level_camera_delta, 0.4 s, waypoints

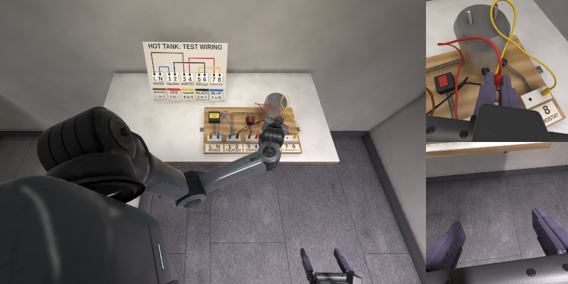R 349 708 -50, 9 65 75, 99 -14 0, 94. L 285 706 465, 36 59 73, 88 6 -48, 10. Base. Head 71 63. Camera 1699, 0 89 45, 100 0 0

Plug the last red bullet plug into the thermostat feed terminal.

R499501500500500500500 L570535470512494487490 B500500500 E499500
